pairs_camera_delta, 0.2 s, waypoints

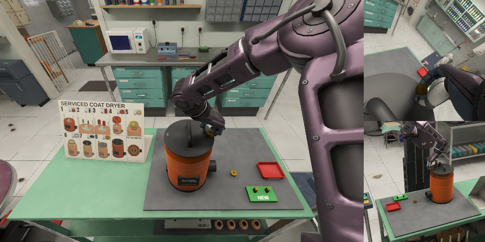R 100 42 514, 0 75 66, 98 -14 16, 21, tips 13 22 104, 20 56 105, 5 56 105, -9 34 54, -18 33 49. Base. Camera 654, 0 -75 -66

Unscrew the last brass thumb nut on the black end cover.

position x=+0 y=+0 z=+0 rotation rx=-0.1 ry=-7.1 rz=-6.3 grip=-16 thumb thumb_x=+2 thumb_y=+20 thumb_z=-6 index index_x=-1 index_y=-10 index_z=-3 middle middle_x=+0 middle_y=-9 middle_z=-4 ring ring_x=+0 ring_y=+0 ring_z=-2 little little_x=+1 little_y=+0 little_z=-2 | base forward=+0 left=+0 turn_left=+0.0
